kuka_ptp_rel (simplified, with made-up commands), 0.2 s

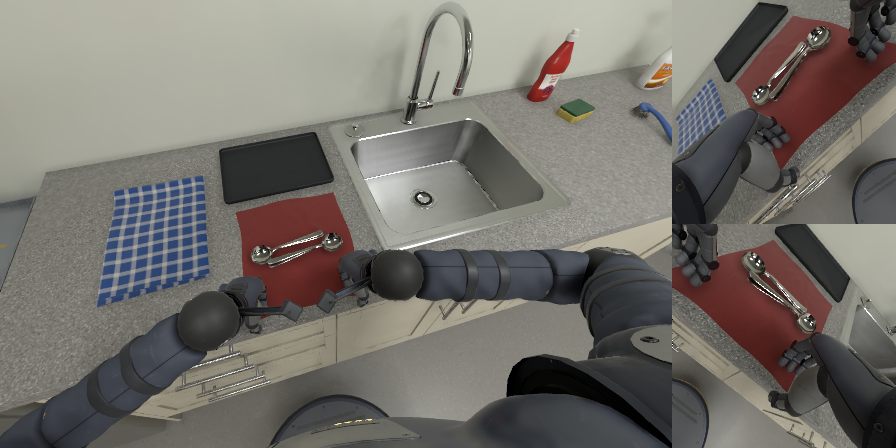R joints 34 46 -73 133 18 -84 68, 359 -117 23, -13 -2 -99, 97 18 -13, 39, tips 15 20 124, 21 74 126, 4 74 125, -12 74 122, -28 76 109. L joints 20 33 -60 131 10 -94 58, 356 82 23, -13 2 -99, -98 16 14, 38, tips 15 -20 124, 21 -73 125, 4 -73 125, -12 -74 122, -28 -76 109. Torso joints 823. Base. Head -14 54. Camera 121 -18 615, 57 -14 -81, -24 -97 0

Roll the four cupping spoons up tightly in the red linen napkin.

R: PTP_REL {A1 2.61, A2 -0.38, A3 1.85, A4 0.50, A5 3.80, A6 -1.92, A7 -0.99}
R: GRIP(38.1)
L: PTP_REL {A1 2.87, A2 -0.55, A3 1.49, A4 0.59, A5 3.37, A6 -2.39, A7 -0.74}
L: GRIP(38.4)
